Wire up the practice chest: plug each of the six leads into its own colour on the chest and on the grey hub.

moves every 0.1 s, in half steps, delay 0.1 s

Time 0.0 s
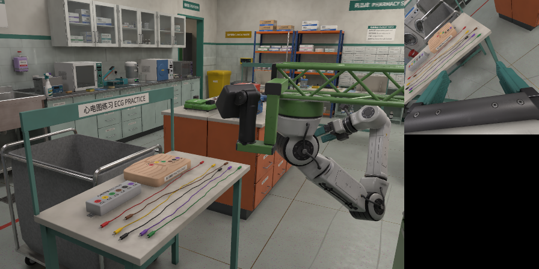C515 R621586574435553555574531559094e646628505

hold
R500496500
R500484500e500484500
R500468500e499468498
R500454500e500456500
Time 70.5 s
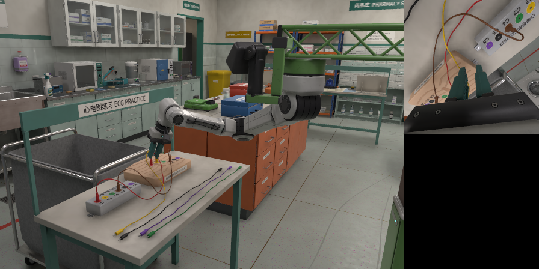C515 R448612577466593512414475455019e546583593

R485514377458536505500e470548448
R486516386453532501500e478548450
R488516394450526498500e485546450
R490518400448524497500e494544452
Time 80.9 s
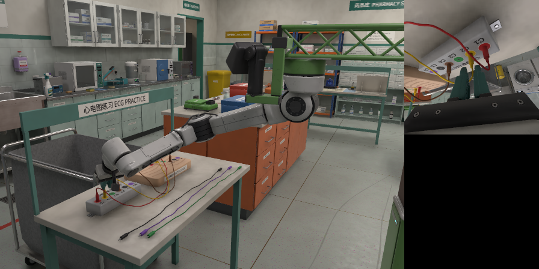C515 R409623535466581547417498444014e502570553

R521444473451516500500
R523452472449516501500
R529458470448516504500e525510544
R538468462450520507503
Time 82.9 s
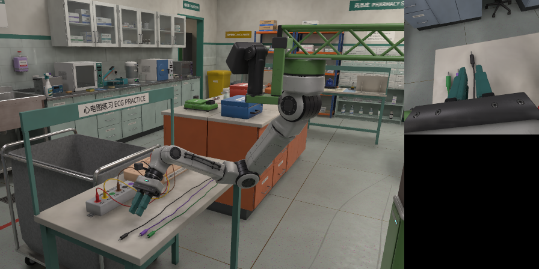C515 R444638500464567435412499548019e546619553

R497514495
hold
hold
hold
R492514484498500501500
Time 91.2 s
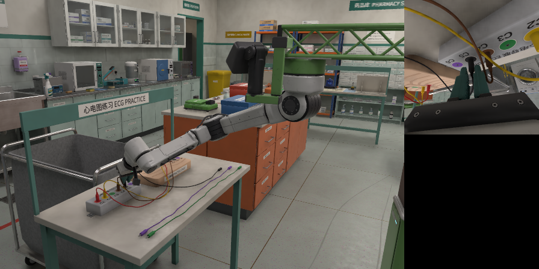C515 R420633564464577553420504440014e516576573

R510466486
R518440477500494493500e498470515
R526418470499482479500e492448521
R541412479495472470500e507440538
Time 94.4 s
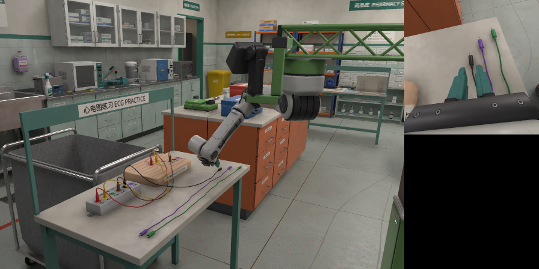C515 R520640634538564567587500451020e561547609

hold
hold
hold
R507514515e513522502
R515530531e534544502
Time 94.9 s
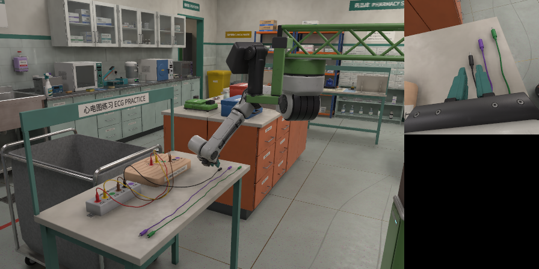C515 R520640634538564567587500451020e562548609

R519538535e538556500
R516534530e531550497
R510528520e517536497
R505520511
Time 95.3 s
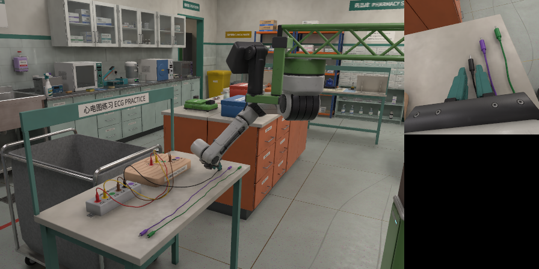C515 R523647641538564567587500451020e568558609

R502510503
hold
hold
R501502502501500502480
hold
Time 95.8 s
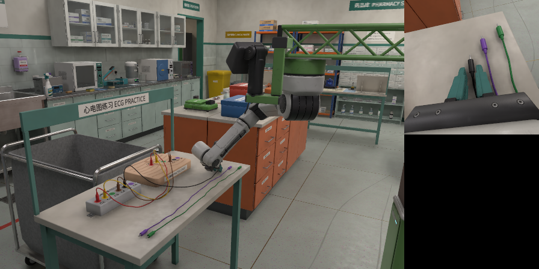C515 R523649642538564567587500451020e569560609

hold
hold
hold
R500502500
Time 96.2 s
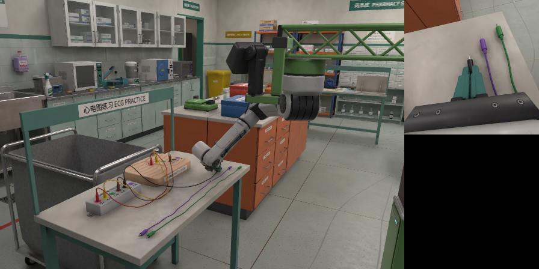C515 R523649642538564567587500451005e569560609

hold
hold
R496478493498500501500
R488452489496502505500
R479426492491510515500
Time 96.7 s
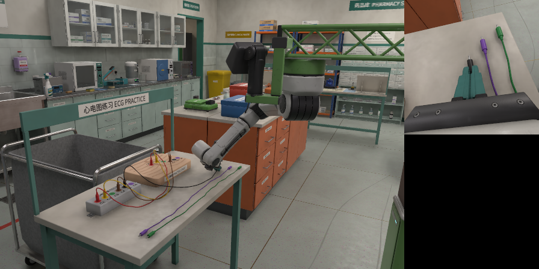C515 R523647641537565567587501451005e570559609

R469416496484520527500
R460412499478524537500
R456414501476526541500e538460507
R454420505477528543500e534468505
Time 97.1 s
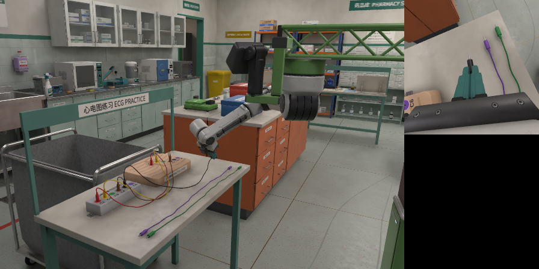C515 R515627641528582550576513436005e578548612

R448426507477528543500e527478502
R444434509474526542500e515486502
R439440512475526544500
R436450514477526543500
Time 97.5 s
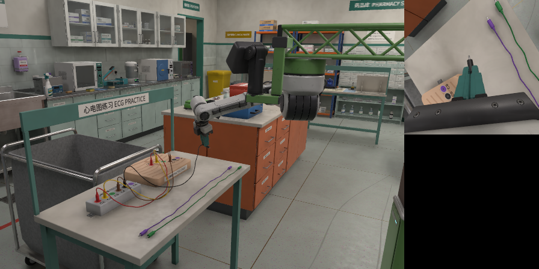C515 R503613642509595531556521420005e582545612

R432458516477526543500
R431470517477526543500
R433478521477526543500
R433486521477526543500e491528496
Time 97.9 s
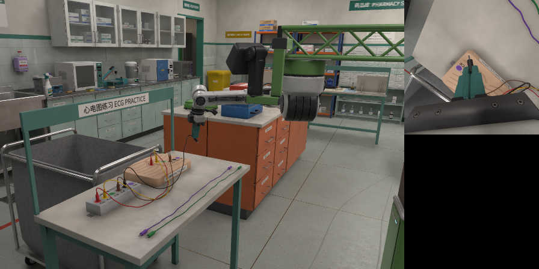C515 R490606646487598517536521409005e581548612

R433492521477526543500
R434494520477528543500
R436498519475528544500
R439506519475526544500
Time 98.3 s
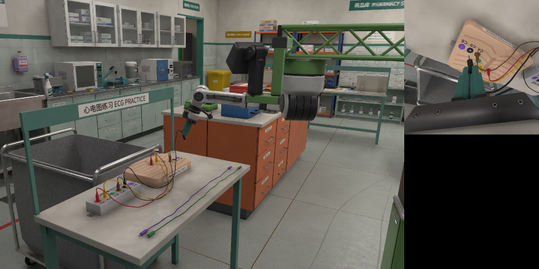C515 R474605650456590504509509401005e578558610

R443522519478524540500
R458556512484520531500e494562483
R478584507489514521500e497562480
R492588503e497552480
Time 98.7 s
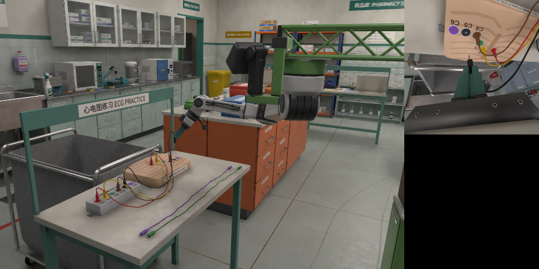C515 R466615653437578501494496400005e576570607

R498574501499502503500
R499554498
R502536499
R502518499
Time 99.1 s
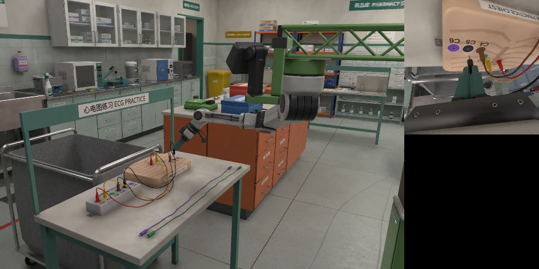C515 R465627653436577501493496400005e574576605

hold
hold
hold
R499502498
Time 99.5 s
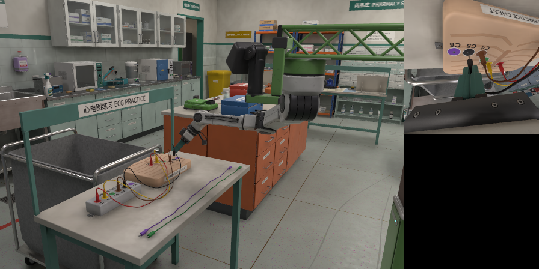C515 R465628653436577501493496400005e574577604

R499506498
R499510498
R500510500
R500512500
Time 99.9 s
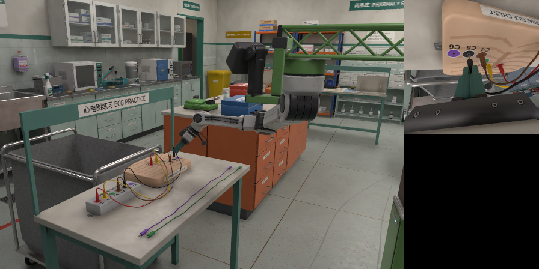C515 R465630653436577501493496400005e574578604

R500512500
R501514497
R502518496500500500500
R502522496
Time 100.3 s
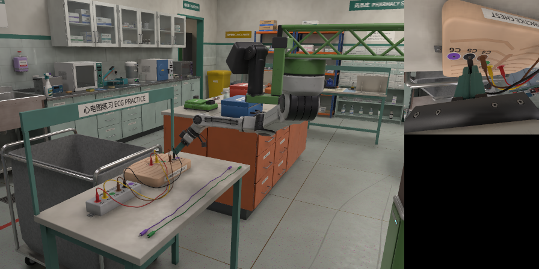C515 R465632653436576502493496400005e573579603

R501522494
R501526494
R503530493
hold
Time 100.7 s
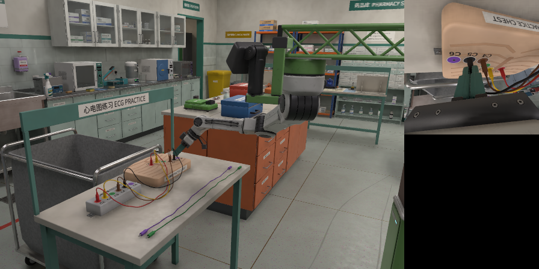C515 R465634653434575502493497400005e574581603

hold
hold
R500514496
R499506498e492488505
R499500498
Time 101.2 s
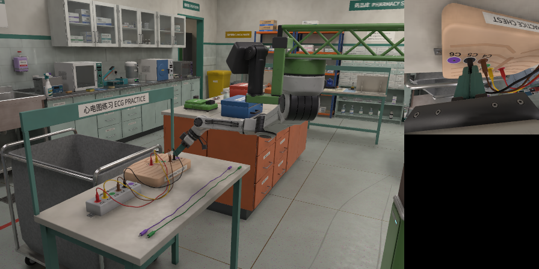C515 R465634653434576502493496400005e574581602

R500496500
hold
hold
R498496501500500500510
R498496501500500500509
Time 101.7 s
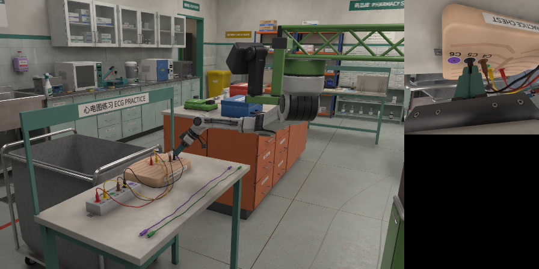C515 R465634653436577501493496400005e573579603

hold
hold
R500496500
hold
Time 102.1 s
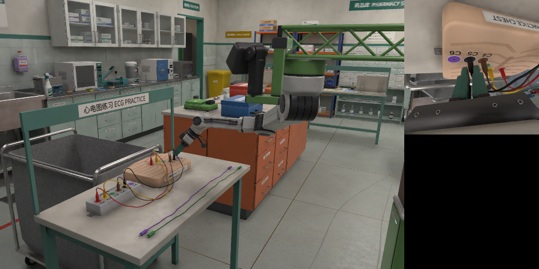C515 R465633653436577501493496400014e573579603

R508488497
R518466498
R531438497495506496500
R542416492486516490500e542460519
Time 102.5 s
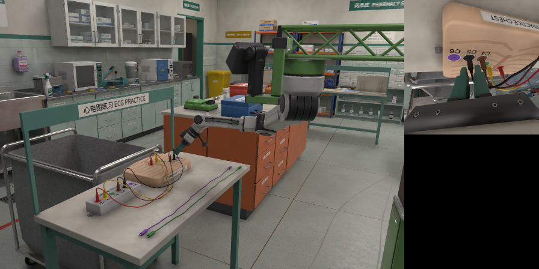C515 R468628653436577502492496400014e578577605

R543410471479526482500e543448520
R534424437476534477500e532454518
R515450403479538473500e515470509
R500478387483540473500e493486504
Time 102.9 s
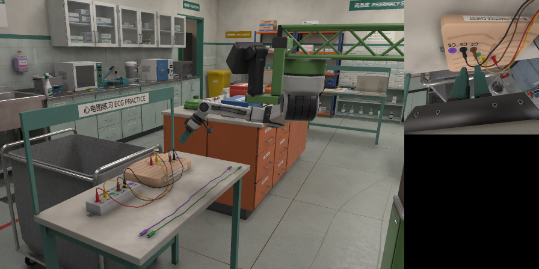C515 R475612644447585502471484406014e585569608

R489496380487542475503e478492502
R485504377490542480500
R487502376493542485500
R488504378496544490500
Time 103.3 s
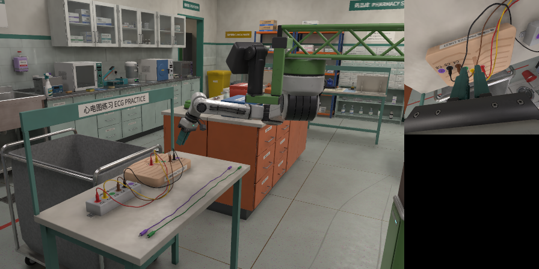C515 R474610622462592507445484418014e581568608

R485504377495544496500e452522487
R485504377493542500500e451524486
R488504378489542502500e448532481
R487506376484540505500e448542473
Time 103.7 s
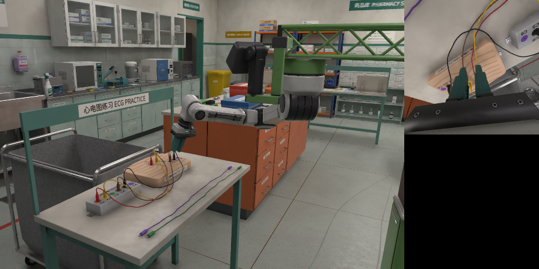C515 R471611597469594515422484439017e571573606

R486506375479538508503e451548467
R485508373470538509500e455554462
R486512375461536505500e459558457
R487514381455532504500e469560454
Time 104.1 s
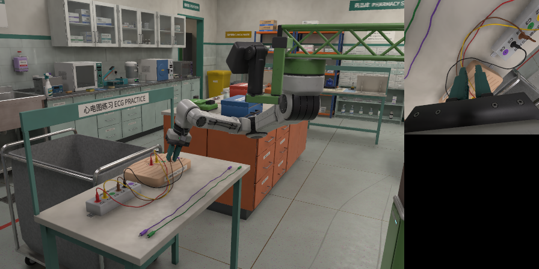C515 R467613567468594507409471471017e559586597

R489516387453528501500e479562452
R488516394450524498500e487560452
R489518399448522497500e493558450
R489520403449520494500e499558449
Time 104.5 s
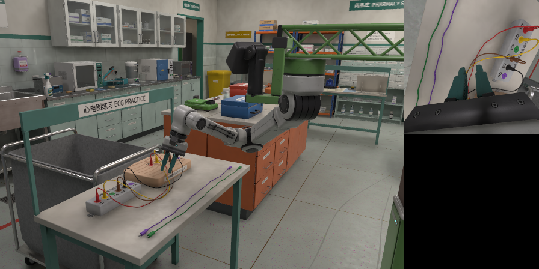C515 R465616546467593485406466497020e556596589

R490522405449518494500e504558446
R490526405448518492500e508560441
R489532406449520490500e513562433
R487542407449520490500e517562426
